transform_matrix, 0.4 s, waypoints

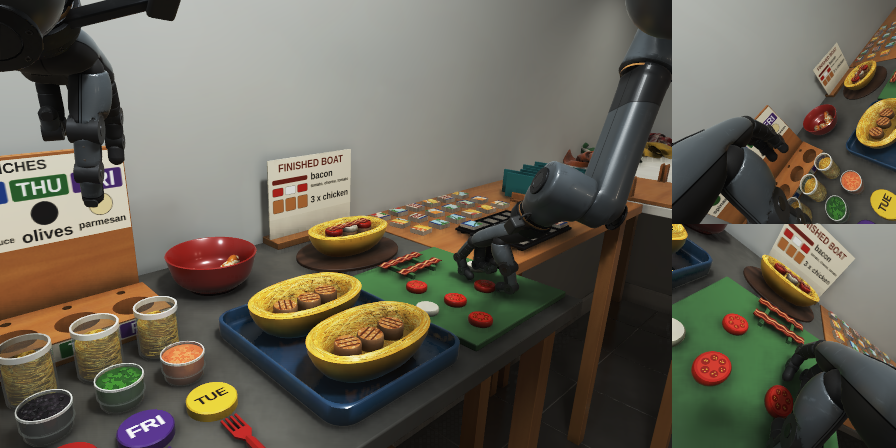R 387 -258 17, 0 0 -100, 97 -26 0, 28, tips 17 15 108, 27 77 109, 6 44 75, -13 40 67. L 481 336 299, 15 -8 -98, -86 47 -17, 75, tips 17 -1 124, 28 -93 125, 6 -92 125, -13 -40 66. Base. Camera 16 506 392, 66 -68 -31, -72 -70 1
right matrix: 0.258 0.966 0.000 0.387 0.966 -0.258 0.000 -0.258 0.000 0.000 -1.000 0.017; gripper: 0.028; thumb: 0.017 0.015 0.108; index: 0.027 0.077 0.109; middle: 0.006 0.044 0.075; ring: -0.013 0.040 0.067
left matrix: -0.481 -0.863 0.155 0.481 -0.877 0.475 -0.078 0.336 -0.006 -0.173 -0.985 0.299; gripper: 0.075; thumb: 0.017 -0.001 0.124; index: 0.028 -0.093 0.125; middle: 0.006 -0.092 0.125; ring: -0.013 -0.040 0.066
base: 0.000 0.000 0.000

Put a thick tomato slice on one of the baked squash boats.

right matrix: 0.258 0.966 0.002 0.386 0.966 -0.258 0.000 -0.258 0.001 0.001 -1.000 0.011; thumb: 0.017 0.017 0.108; index: 0.027 0.076 0.109; ring: -0.013 0.041 0.067
left matrix: -0.481 -0.863 0.155 0.480 -0.877 0.475 -0.078 0.336 -0.007 -0.174 -0.985 0.299; ring: -0.013 -0.040 0.067
